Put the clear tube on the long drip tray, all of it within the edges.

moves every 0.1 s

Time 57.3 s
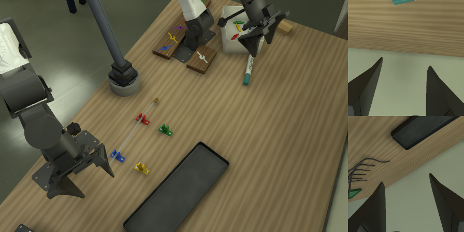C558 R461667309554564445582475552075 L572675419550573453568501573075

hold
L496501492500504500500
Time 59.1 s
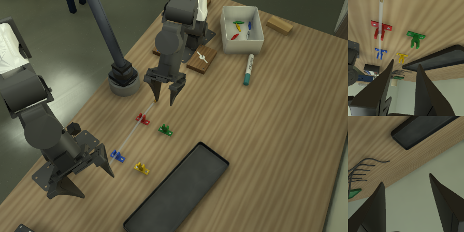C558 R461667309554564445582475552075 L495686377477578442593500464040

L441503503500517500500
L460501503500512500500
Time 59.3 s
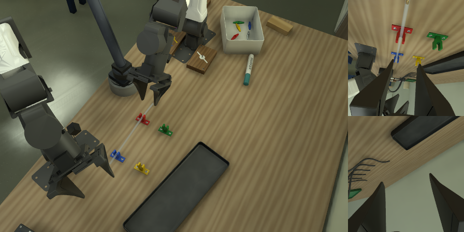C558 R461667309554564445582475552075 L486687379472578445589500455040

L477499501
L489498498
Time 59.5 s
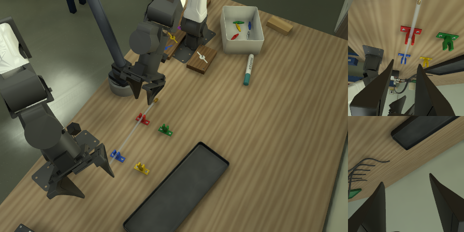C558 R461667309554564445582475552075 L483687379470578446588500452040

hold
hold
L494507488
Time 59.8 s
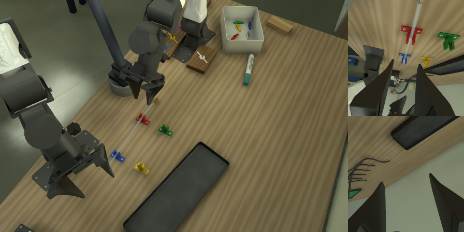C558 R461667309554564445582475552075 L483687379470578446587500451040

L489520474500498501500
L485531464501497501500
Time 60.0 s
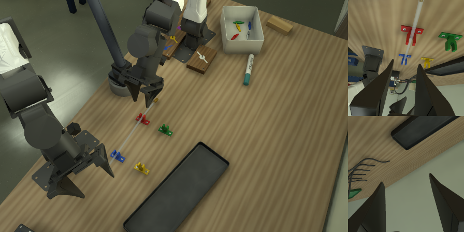C558 R461667309554564445582475552075 L482690376470578446588500452040

L483536461502497502500
L487533467501497502500
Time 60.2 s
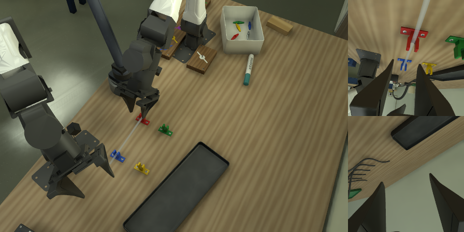C558 R461667309554564445582475552075 L479696371470579447588501453040

L493530477
L497522488
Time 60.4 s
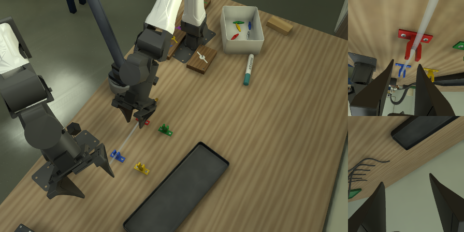C558 R461667309554564445582475552075 L477701367471579447589502454040

hold
hold
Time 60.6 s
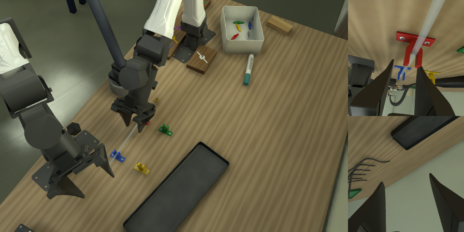C558 R461667308554564445582475552075 L476703365470578445589502454040

L502507501502499500460
hold
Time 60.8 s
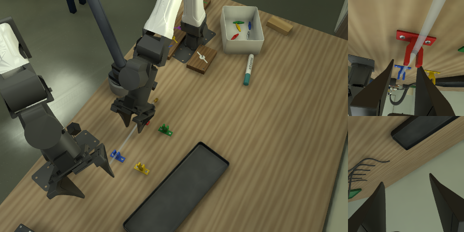C558 R461667309554564445582475552075 L476703365470578445589502455033

hold
hold
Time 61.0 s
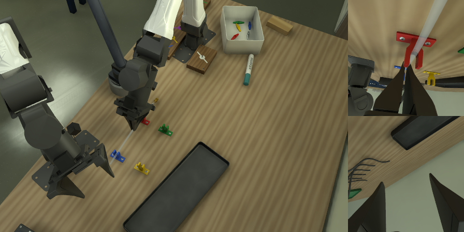C558 R461667309554564445582475552075 L476703365470578445589502455004

hold
hold
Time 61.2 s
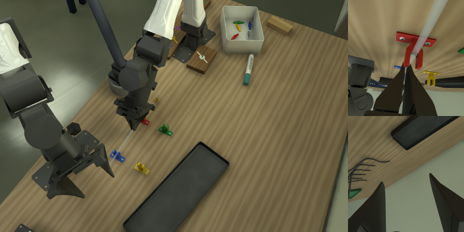C558 R461667309554564445582475552075 L476703365470578445589502455004

L502491501
L503475500
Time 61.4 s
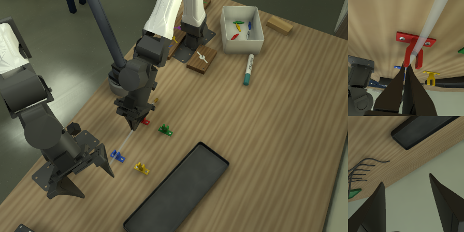C558 R461667309554564445582475552075 L476703365470579446589502455004

L505455496
L507436489
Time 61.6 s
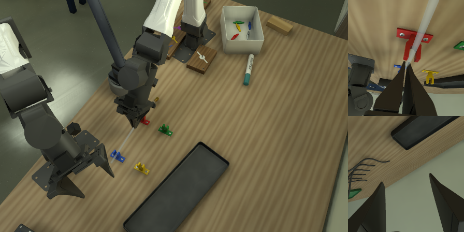C558 R461667308554564445582475552075 L477699366472581449589503455004

L511425482
L516425476496501502500
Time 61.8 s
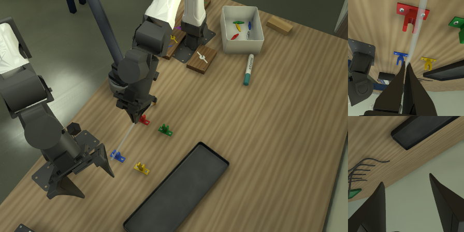C558 R461667309554564445582475552075 L479689363472581448589503455004

L526441468496504502500
L537461462497507502500
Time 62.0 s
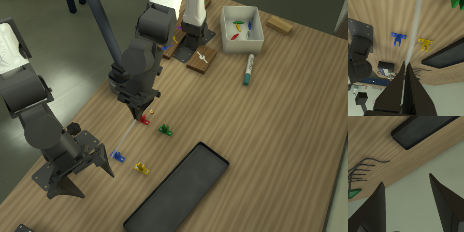C558 R461667309554564445582475552075 L482677358470579447589503454004

L545484454498509501500
L548502451500509501500
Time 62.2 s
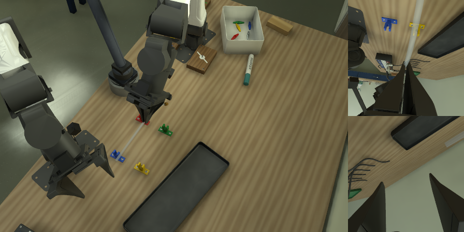C558 R461667309554564445582475552075 L489672351467577446586502450004

L549511451501510501500
L550513452500510501500
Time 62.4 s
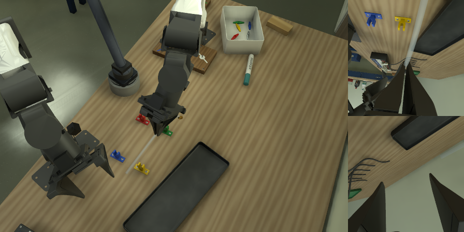C558 R461667309554564445582475552075 L497674342463577448583503445004

L551511451499510501500
L548509453499509502500
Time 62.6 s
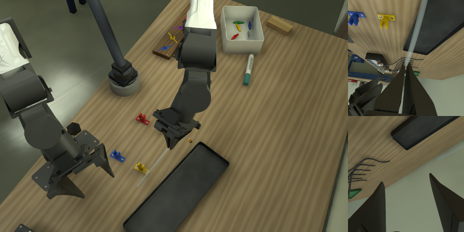C558 R461667309554564445582475552075 L505675334460577450580503440004

L535507466
L519506482500503501500
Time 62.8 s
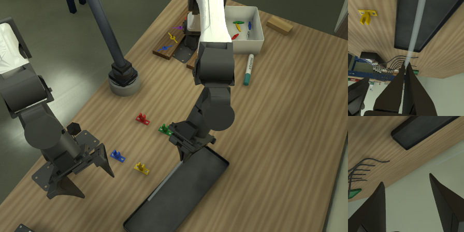C558 R461667309554564445582475552075 L511676326457576451577503436004

L509505495
hold
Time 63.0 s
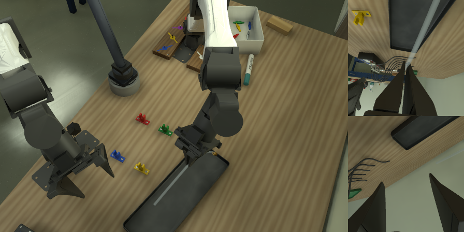C558 R461667308554564445582475552075 L513677325457576452577503436004

hold
hold
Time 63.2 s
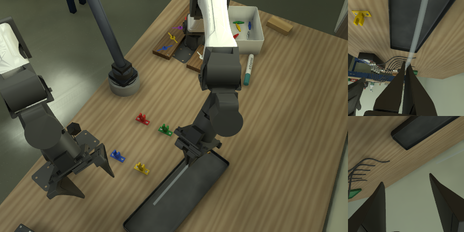C558 R461667309554564445582475552075 L513677325457576452577503436004

hold
hold
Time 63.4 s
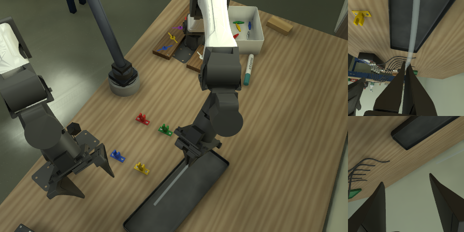C558 R461667309554564445582475552075 L513677325457576452577503436004

hold
L501519497
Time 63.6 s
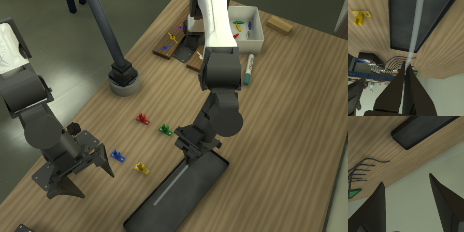C558 R461667309554564445582475552075 L513677325457576452577503436004

L502535495501501500500
L498549491
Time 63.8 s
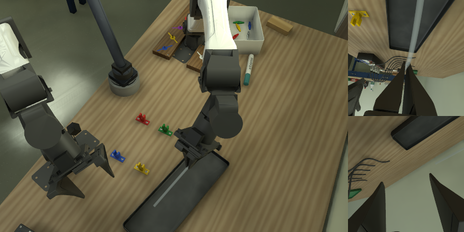C558 R461667309554564445582475552075 L513679324457576450577501436004

L494553490
L491550487
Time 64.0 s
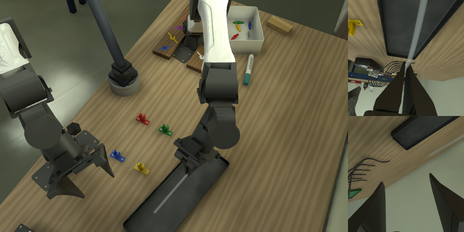C558 R461667309554564445582475552075 L513687322457576451577502436004

L488545487
L487540489
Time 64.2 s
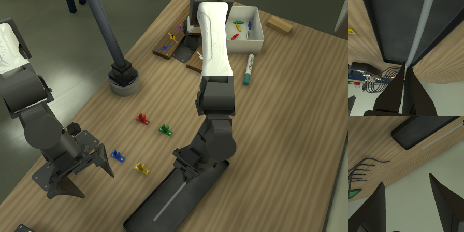C558 R461667308554564445582475552075 L511694320457576452577503436004

L488536491
L492533494
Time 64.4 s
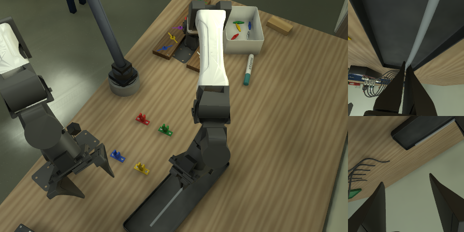C558 R461667308554564445582475552075 L509699318457576452576502436004

L495529497
L497522500
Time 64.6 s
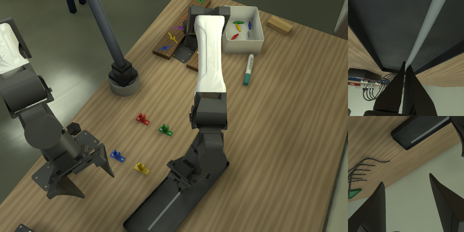C558 R461667309554564445582475552075 L509702317457576452576502435004

hold
hold
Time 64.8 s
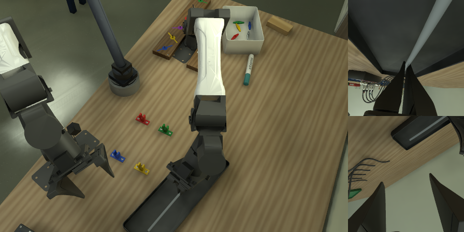C558 R461667309554564445582475552075 L508704317457576452576503435004

hold
L499510501502500500516
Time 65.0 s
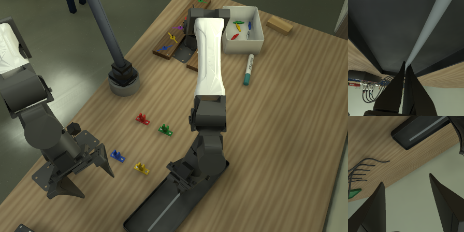C558 R461667309554564445582475552075 L508704317456576452576503435004

hold
L498509501
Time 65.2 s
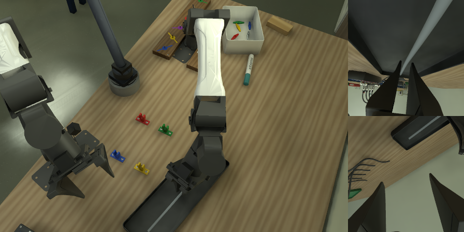C558 R461667309554564445582475552075 L509705317456576452576503435020

hold
L499502501501500499520
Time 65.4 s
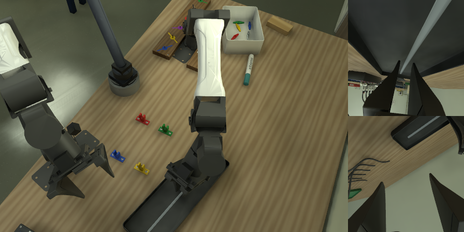C558 R461667309554564445582475552075 L508705317456576452576503435020

L501491503
L505477507501500500535
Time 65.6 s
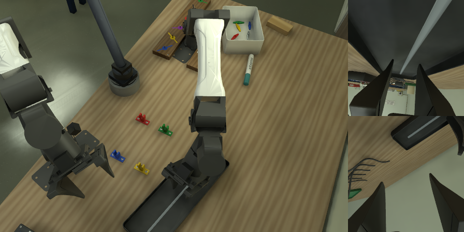C558 R461667309554564445582475552075 L509704318457577452576503435040

L511460513
L516445519
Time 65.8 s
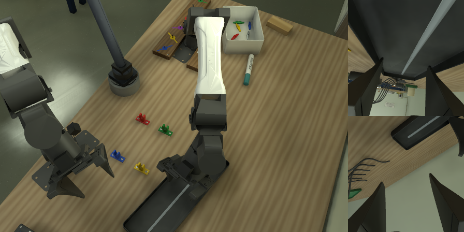C558 R461667308554564445582475552075 L510702320457578455576505436075

L523434522
L524438521
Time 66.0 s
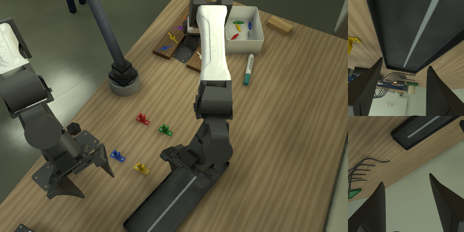C558 R461667309554564445582475552075 L513693324457578455576505435075

L516457515
L507478508
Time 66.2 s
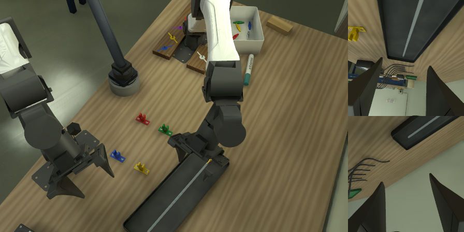C558 R461667309554564445582475552075 L517685327457577453576503436075

hold
hold
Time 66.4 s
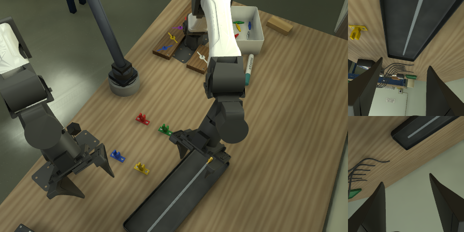C558 R461667309554564445582475552075 L517684327457577453577504436075

hold
hold
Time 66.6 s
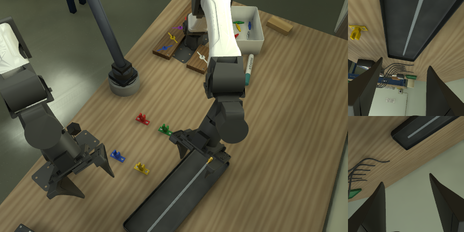C558 R461667309554564445582475552075 L517684327457577453577504436075

hold
hold
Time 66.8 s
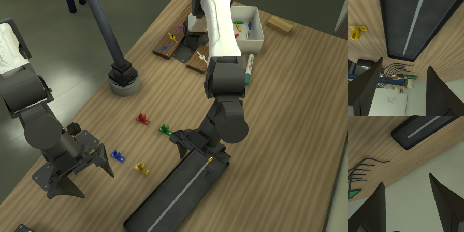C558 R461667309554564445582475552075 L517684327457577453577504436075

hold
hold
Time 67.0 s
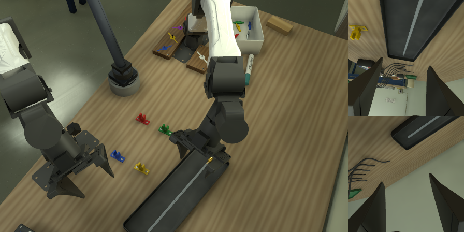C558 R461667309554564445582475552075 L517684327457577453577504436075

done
